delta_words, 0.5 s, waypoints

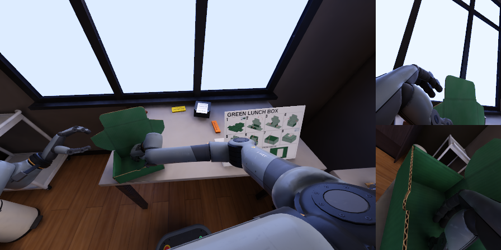R -254 629 346, -1 100 10, -98 -2 19, 27, tips 16 25 123, 25 68 124, 6 68 124, -15 69 121. L -432 424 326, 85 34 40, 13 60 -79, 52, tips 17 -12 124, 27 -81 125, 6 -81 124, -16 -81 121. Base. Head -14 46. Camera 1429, 0 72 70, 100 0 0

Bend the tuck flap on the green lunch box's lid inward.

R right 1 down 9 away 1 tipaway 0 close 19t502514497i499492498m500496499r500500500 L left 2 up 11 away 31 tipaway 0t500500500i500500500m500500500r500500500 B500500501
